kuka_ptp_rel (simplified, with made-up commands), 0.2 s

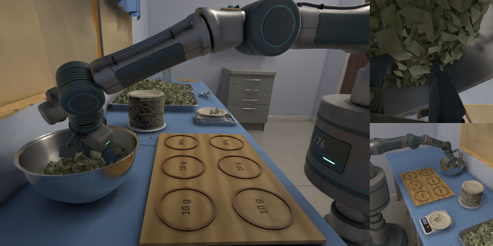R joints -11 84 30 -37 64 147, 838 14 62, 20 -52 -83, 82 -37 43, 75. Torso joints 221. Base. Camera 617 531 342, -6 -94 -33, -100 5 3

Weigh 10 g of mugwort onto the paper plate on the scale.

PTP_REL {A1 -0.33, A2 0.35, A3 1.08, A4 -0.48, A5 -0.67, A6 1.34}
GRIP(34.9)
